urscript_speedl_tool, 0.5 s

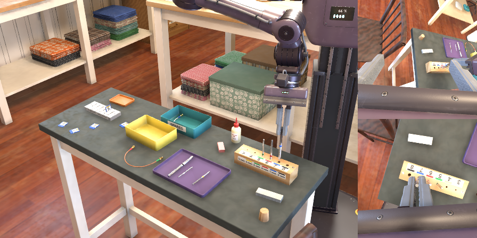R 249 621 958, -10 93 -35, -96 0 29, 5. L 485 487 847, -75 59 -30, -59 -39 70, 110. Base. Camera 766, -3 51 86, 100 5 0

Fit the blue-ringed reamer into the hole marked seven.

speedl(in_tool([-0.002, 0.000, 0.011, 0.00, 0.00, 0.00]), a=5) # right
rq_move(255) # right
speedl(in_tool([0.000, 0.000, 0.000, 0.00, 0.00, 0.00]), a=5) # left
rq_move(0) # left
set_base([0.000, 0.000, 0.000])
